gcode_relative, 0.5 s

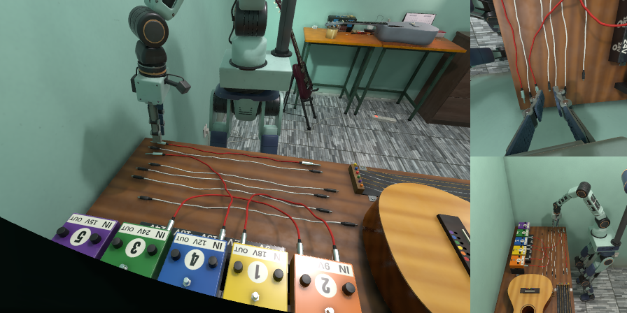R 405 -245 145, 3 -14 -99, 100 10 1, 25. Base. Camera 908 25 545, -72 -6 -69, -9 100 1

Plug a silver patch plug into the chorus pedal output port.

G91 G1 X-37.1 Y-40.1 Z-71.7 A-0.2 B0.2 C-10.4 S26.6
